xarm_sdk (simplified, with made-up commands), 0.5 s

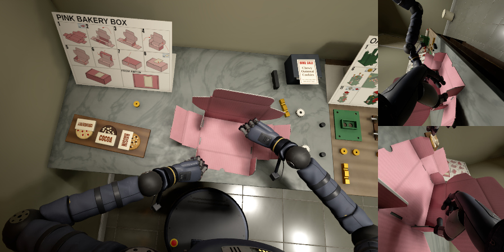R 498 -75 68, 60 5 -80, 19 96 20, 11, tips 17 28 107, 18 66 107, 6 44 74, -10 40 66, -21 39 60. L 337 135 91, 57 -12 -81, 9 99 -8, 20, tips 15 -29 124, 23 -64 126, 6 -64 125, -10 -40 66, -22 -39 60. Base. Camera 245 155 947, 26 1 -97, 10 -100 1
right.set_servo_cartesian([498.2, -75.3, 67.8, 165.7, 34.2, 160.8])
right.set_gripper_position(100)
right.move_thumb(17.3, 28.4, 106.9)
right.move_index(17.7, 65.9, 107.2)
right.move_middle(6.3, 43.6, 74.3)
right.move_ring(-9.7, 39.9, 66.3)
right.move_little(-21.0, 39.4, 59.8)
left.set_servo_cartesian([337.3, 134.7, 91.2, -174.7, 35.1, 177.8])
left.set_gripper_position(177)
left.move_thumb(15.1, -29.3, 124.1)
left.move_index(23.2, -64.3, 125.8)
left.move_middle(6.2, -64.2, 125.2)
left.move_ring(-9.9, -39.9, 65.9)
left.move_little(-21.6, -38.9, 59.7)
base.move(0.0, 0.0, 0.0)

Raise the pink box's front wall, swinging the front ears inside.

right.set_servo_cartesian([500.5, -76.0, 63.3, 165.5, 33.9, 160.9])
right.set_gripper_position(115)
right.move_thumb(18.8, 27.2, 107.6)
right.move_index(17.4, 65.6, 106.8)
right.move_middle(6.3, 43.6, 73.6)
right.move_ring(-10.5, 40.0, 66.4)
right.move_little(-21.7, 39.4, 59.8)
left.set_servo_cartesian([354.2, 129.9, 70.9, -174.6, 34.8, 178.4])
left.set_gripper_position(180)
left.move_thumb(15.5, -28.8, 124.4)
left.move_index(23.3, -64.5, 125.8)
left.move_middle(6.1, -64.1, 125.6)
left.move_ring(-10.0, -40.0, 66.3)
left.move_little(-21.4, -38.8, 60.2)
